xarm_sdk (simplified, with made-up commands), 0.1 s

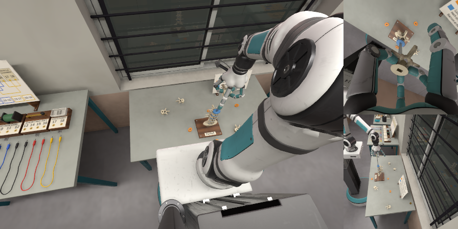R 386 -158 417, 0 1 -100, -33 -94 -1, 34, tips 0 -24 132, 89 -29 145, 14 20 132, -15 21 132, -89 -29 145. Base. Camera 6 176 981, 47 -8 -88, -16 -99 0
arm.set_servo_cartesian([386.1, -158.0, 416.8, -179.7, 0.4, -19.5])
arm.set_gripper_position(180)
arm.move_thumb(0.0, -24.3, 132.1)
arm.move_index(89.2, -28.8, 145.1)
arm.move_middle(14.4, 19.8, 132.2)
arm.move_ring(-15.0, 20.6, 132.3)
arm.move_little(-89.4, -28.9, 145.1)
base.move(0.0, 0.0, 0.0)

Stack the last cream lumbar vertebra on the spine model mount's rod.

arm.set_servo_cartesian([387.9, -157.9, 407.2, -179.8, -0.1, -19.8])
arm.set_gripper_position(100)
arm.move_thumb(0.0, -21.2, 130.1)
arm.move_index(90.2, -29.8, 144.1)
arm.move_middle(12.3, 18.8, 131.0)
arm.move_ring(-13.1, 18.6, 130.3)
arm.move_little(-89.8, -29.5, 145.0)
base.move(0.0, -0.1, 0.0)
